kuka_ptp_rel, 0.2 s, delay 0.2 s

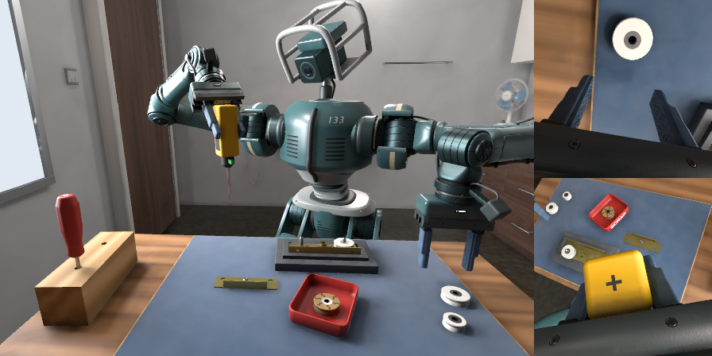R joints 109 51 -74 115 105 -69 15, 435 -81 1073, 39 59 -71, 83 -56 -1, 42. L joints 110 76 -106 117 -84 91 -120, 381 345 852, 0 0 -100, 33 -94 0, 64. Torso joints 253. Base. Camera 966 289 1147, -85 -45 -27, -46 89 -1

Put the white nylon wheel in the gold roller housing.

R: GRIP(28.6)
L: PTP_REL {A1 -0.16, A2 -0.19, A3 -0.03, A4 -0.36, A5 -0.04, A6 -0.15, A7 -0.18}
